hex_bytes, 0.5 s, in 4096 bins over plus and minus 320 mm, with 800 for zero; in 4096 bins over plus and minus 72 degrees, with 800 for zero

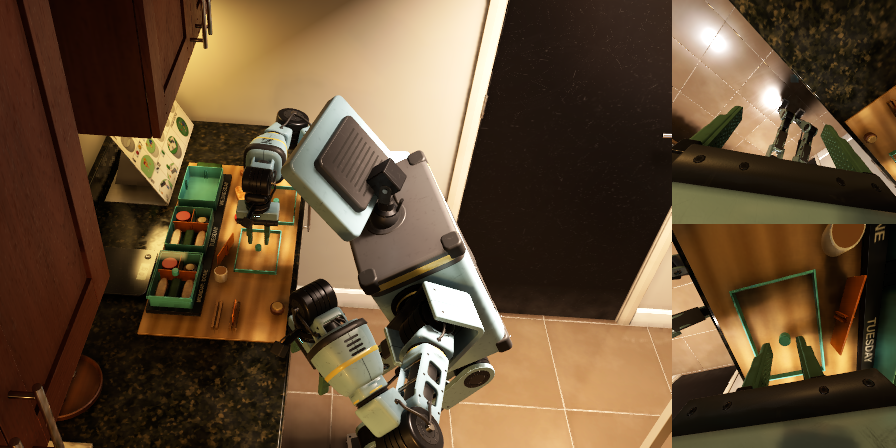R -134 1385 1440, 0 100 0, -100 0 3, 34. L 17 1238 906, 0 100 0, -50 0 86, 110. Base. Camera 1446, 4 67 74, 100 -6 0

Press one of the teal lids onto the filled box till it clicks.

7FC80289B800800800B18800800800800800800000800800800
